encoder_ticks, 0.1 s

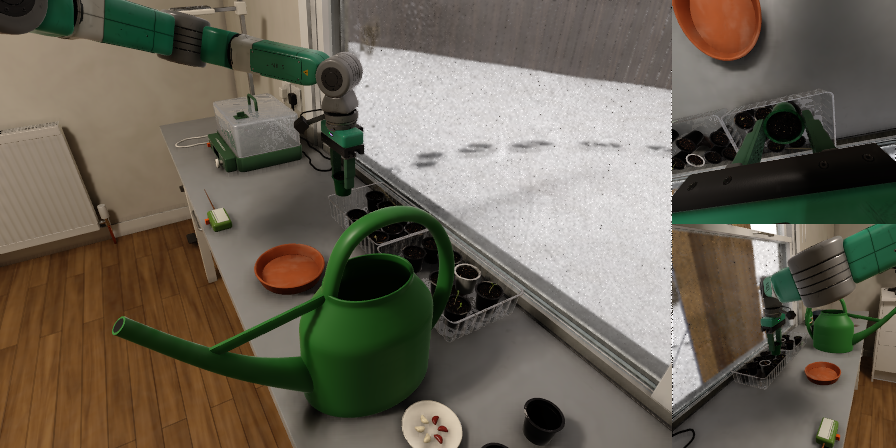R joints -41 71 98 90 -71 -82 -51, 521 -47 956, 1 0 -100, 0 100 0, 50. Torso joints 439. Camera 142 -794 1375, 36 76 -54, 89 -45 -3
1577,2860,3158,3070,1244,1110,1470,50,439

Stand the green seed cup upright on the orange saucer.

1543,2846,3190,3204,1271,1090,1365,48,440
